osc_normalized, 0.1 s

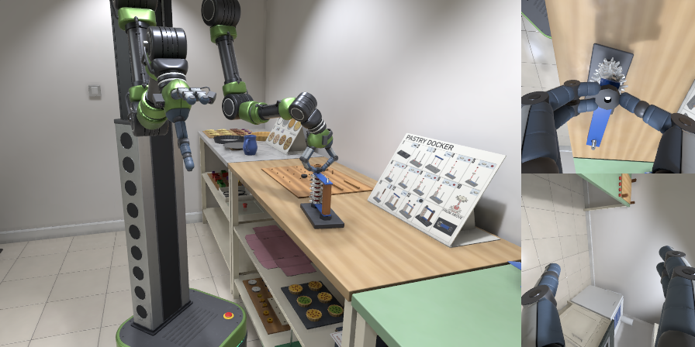R 532 -537 375, 74 -50 -45, 37 -25 89, 126, tips 0 -75 146, 12 74 147, -12 74 147. L 550 117 152, -2 -1 -100, 71 71 -2, 21, tips 0 21 130, 12 -17 131, -12 -19 131. Base. Camera 966 -1069 482, -46 85 -26, 88 48 1

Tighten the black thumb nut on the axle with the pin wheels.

[0.000, 0.000, 0.000, 0.000, 0.000, 0.000, -1.00, 0.000, 0.000, 0.000, 0.000, 0.000, 0.000, 0.000, 0.000, 0.000, 0.003, 0.000, 0.000, 0.000, -0.002, -0.302, 0.91, 0.000, -0.008, -0.004, 0.000, 0.000, 0.000, 0.000, 0.006, -0.001, 0.000, 0.000, 0.000]
